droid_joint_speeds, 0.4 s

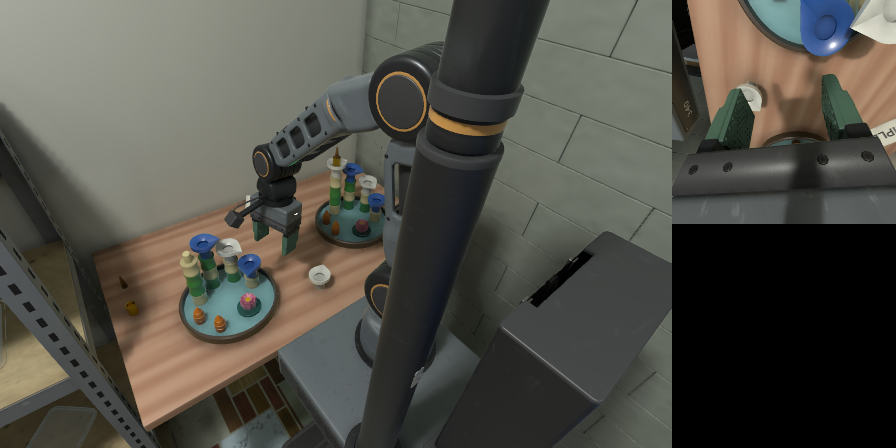R joints -11 1 132 10 48 -105, 360 85 154, -4 13 -99, 95 33 1, 66. Torso joints 518. Base. Camera -175 357 704, 59 -48 -65, -61 -79 4

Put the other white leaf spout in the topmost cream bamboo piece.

[0.61, 0.03, 0.40, 0.23, -0.18, -1.15, 0.29, 0.000, 0.000, 0.000, 0.000]
